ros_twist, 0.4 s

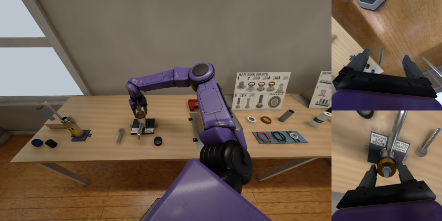R 562 -302 138, 0 0 -100, 33 95 0, 58. L 476 343 400, 0 0 -100, 0 100 0, 94. Base. Head -46 45. Camera 106 -59 666, 48 -51 -71, -73 -69 0

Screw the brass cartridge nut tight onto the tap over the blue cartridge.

right_twist: {linear: {x: -0.001, y: 0.000, z: 0.002}, angular: {x: 0.00, y: 0.00, z: 0.02}}
right_gripper: {position: 0.038}
left_twist: {linear: {x: 0.000, y: 0.000, z: 0.000}, angular: {x: 0.00, y: 0.00, z: 0.00}}
left_gripper: {position: 0.094}
cmd_vel: {linear: {x: 0.000, y: 0.000}, angular: {z: 0.000}}
head: {pan: 0.00, tilt: 0.00}
